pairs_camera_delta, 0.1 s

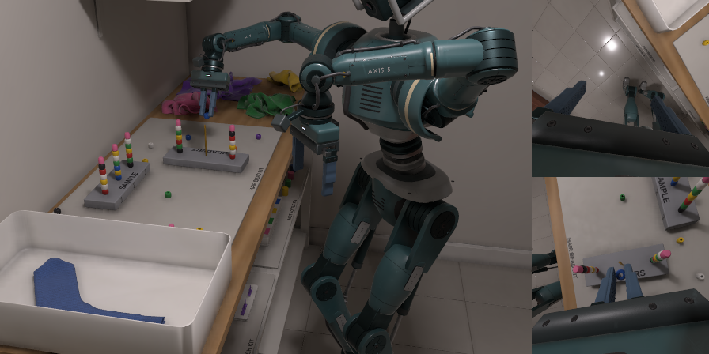R -178 -193 1768, -12 99 -5, -98 -11 17, 16. L 91 -2 1161, -1 89 46, -41 -42 81, 110. Base. Camera 805, 1 -89 -46

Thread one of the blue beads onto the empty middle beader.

R: position x=-2 y=+7 z=-9 grip=-9
